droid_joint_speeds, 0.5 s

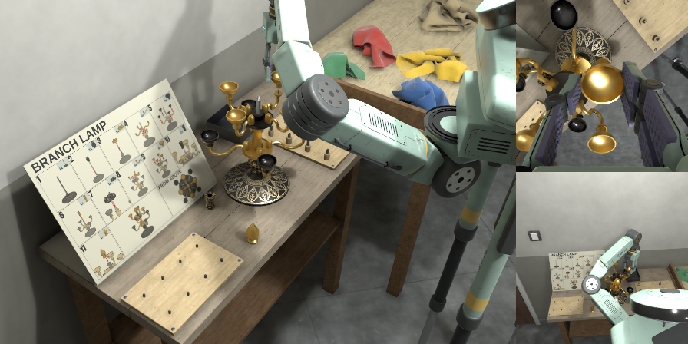R joints -34 119 67 96 58 108 -7, 627 -166 282, 0 3 -100, -92 -40 -1, 42. Torso joints 610. Base. Camera 405 1016 981, 17 -75 -64, -97 -24 2

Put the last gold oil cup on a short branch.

[0.01, -0.03, 0.03, 0.02, 0.02, -0.03, 0.01, 0.73, 0.000, 0.000, 0.000, 0.000]
